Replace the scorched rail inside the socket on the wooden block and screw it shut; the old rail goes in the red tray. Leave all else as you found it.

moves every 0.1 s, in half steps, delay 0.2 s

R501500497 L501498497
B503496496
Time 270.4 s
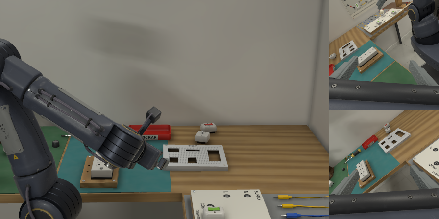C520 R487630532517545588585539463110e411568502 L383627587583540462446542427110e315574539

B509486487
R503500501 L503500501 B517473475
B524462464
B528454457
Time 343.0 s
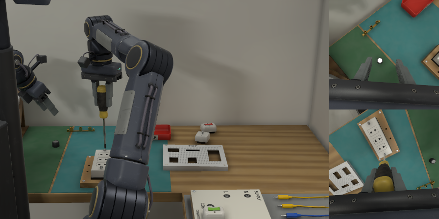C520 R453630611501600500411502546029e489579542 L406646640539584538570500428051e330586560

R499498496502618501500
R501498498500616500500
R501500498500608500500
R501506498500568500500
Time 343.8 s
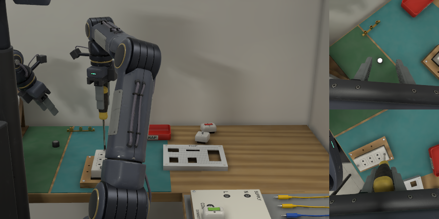C520 R452632611500600499529501596029e483576539 L406646640539584538570500428051e330586560

R503500497500400500500
R503500497500402500500
R501502498500400500500
R501500498500400500500
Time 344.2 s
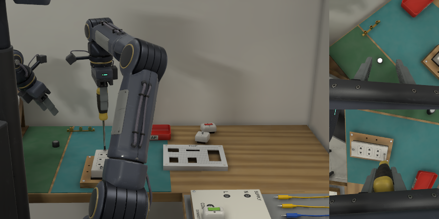C520 R452632610501600499464501593029e486577540 L406646640539584538570500428051e330586560

R501500498500400498500
R501500498500400498500
R501500498500400500500e520514514
R503500497500400500500
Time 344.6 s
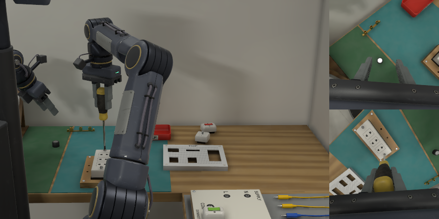C520 R452632610501600500410501544029e489579542 L406646640539584538570500428051e330586560

R503500497500398500500
R501500498500402498500
R501500498500402498500
R502500500500400498500
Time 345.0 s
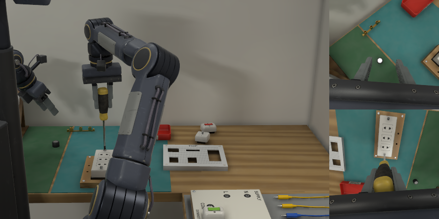C520 R453632610500600501405501470029e493581543 L406646640539584538570500428051e330586560

R503500497500402498500
R503500497500402498500e518518514
R503500497500400500500
R503500497500402498500
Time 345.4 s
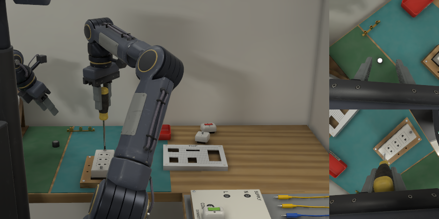C520 R452632611500600501451501413029e496583545 L406646640539584538570500428051e330586560

R501500498501402498500
R501500498501400498500
R502500500500402498500
R502500500500400498500e511522518
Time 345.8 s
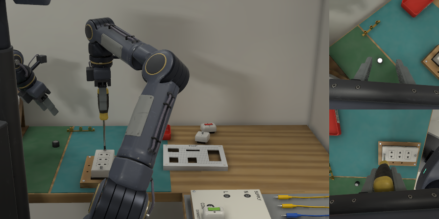C520 R452632610499600501523501403029e499587548 L406646640539584538570500428051e330586560

R503500497502400500500
R503500497502400500500
R501500498502410500500
R501500498500444498500
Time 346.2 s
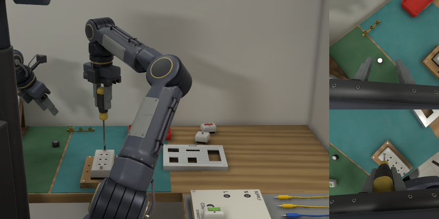C520 R452632611499600500584501445029e502590551 L406646640539584538570500428051e330586560

R502500500500480498500
hold
hold
R501492498
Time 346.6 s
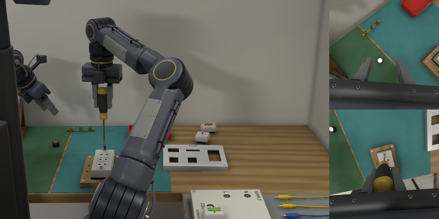C520 R452632611499600499599501486029e502592553 L406646640539584538570500428051e330586560

R501484498502508500500
R501486498502548500500
R501496496502594500500e493488489
R499500496500612500500
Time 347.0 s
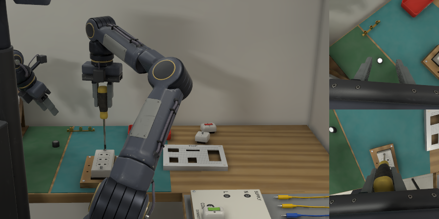C520 R453631611499600500599501484029e502592553 L406646640539584538570500428051e330586560

R500498498500618500500
R501496498500618500500
R501498498500618500500
R501498498502618500500e491484488
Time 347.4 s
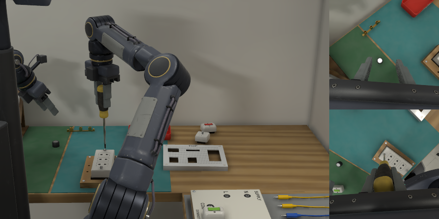C520 R452630611500600501559501419029e500588550 L406646640539584538570500428051e330586560

R501498498502620500500
R501498498500618502500
R501498498500616502500
R501498498500618500500
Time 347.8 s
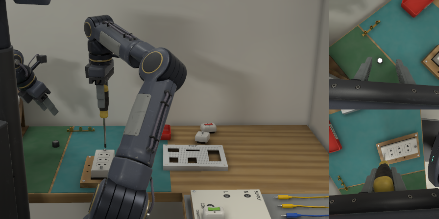C520 R453630611501600501473501404029e497584547 L406646640539584538570500428051e330586560

R501498496500620500500
R501498496500618500500e486492493
R501498498500614500500
R501498498500616500500
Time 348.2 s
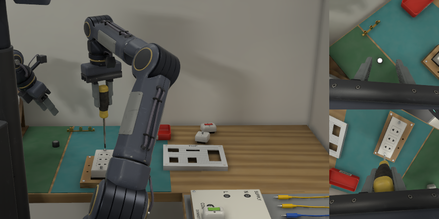C520 R453630611501600500408501460029e493581544 L406646640539584538570500428051e330586560

R500498498502618500500
R501498498502618500500
R501498498500618502500
R501498498500618502500
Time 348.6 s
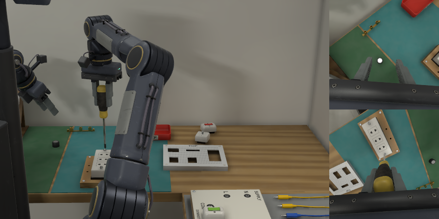C520 R453630611502600499411502545029e489579542 L406646640539584538570500428051e330586560

R501498496500616500500e486496495
R501498496500616500500
R501500498500610500500
R501506498502568500500
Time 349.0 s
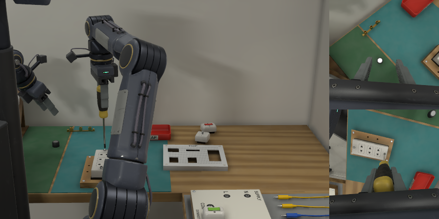C520 R453630610500600499478501598029e485577540 L406646640539584538570500428051e330586560

R500512498502518500500
R501508498500462500500
R501502498500420500500
R501500498500404500500
